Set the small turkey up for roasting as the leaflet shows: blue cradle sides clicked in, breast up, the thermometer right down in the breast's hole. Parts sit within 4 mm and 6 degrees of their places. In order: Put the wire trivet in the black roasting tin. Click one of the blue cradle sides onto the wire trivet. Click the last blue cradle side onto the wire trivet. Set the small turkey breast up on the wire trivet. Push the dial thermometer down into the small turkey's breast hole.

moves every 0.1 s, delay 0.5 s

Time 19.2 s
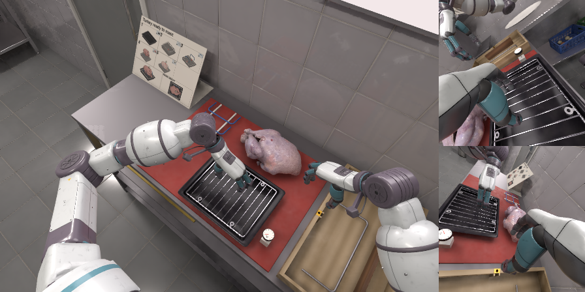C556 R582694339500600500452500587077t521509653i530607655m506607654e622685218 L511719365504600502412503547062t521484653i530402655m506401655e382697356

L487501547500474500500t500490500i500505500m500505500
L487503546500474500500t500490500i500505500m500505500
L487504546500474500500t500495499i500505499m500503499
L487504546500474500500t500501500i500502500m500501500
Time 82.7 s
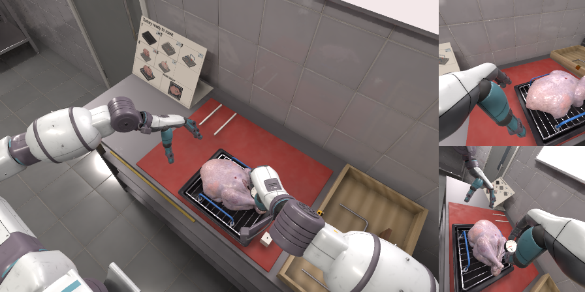C556 R528674332499597525476475594031t522531653i530584655m506580654e625642222 L470697383533590472435501424118t521511652i530373654m506373654e332658327

R494511510502491500500
R497507505501496500500
R499506502
R500503500500500501500
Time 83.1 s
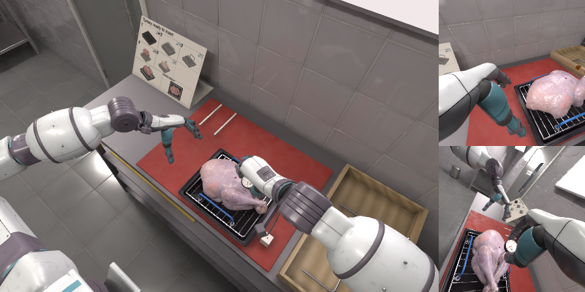C556 R521675340492595531444470577031t522531653i530584655m506580654e623646227 L471697383533590472435500424118t521511652i530373654m506373654e332658327

R500501500
hold
hold
R500501501500500501500
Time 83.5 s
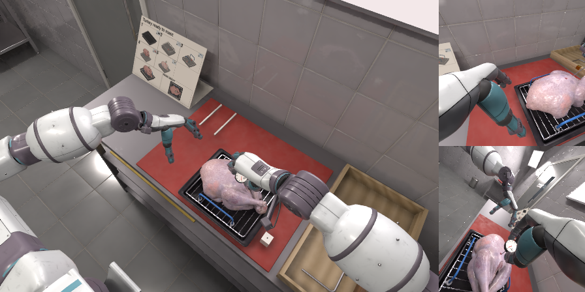C556 R518678344489594532435468569031t522531653i530584655m506580654e623649230 L471697384533590472435500424118t521511652i530373654m506373654e332658327

R501502502501499503500
R501504503501499503500
R500505502500500502500
R499505502
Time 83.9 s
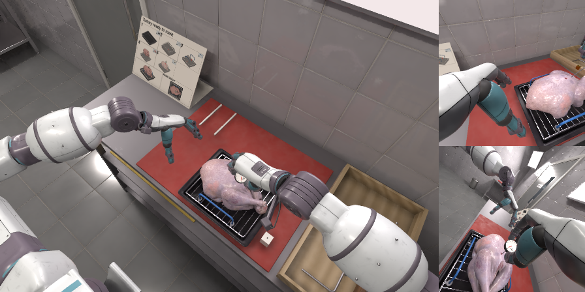C556 R518679344488594532436468569031t522531653i530584655m506580654e623649230 L471697384533590472435500424118t521511652i530373654m506373654e332658327

R499505502
R499505503
R500499500
hold
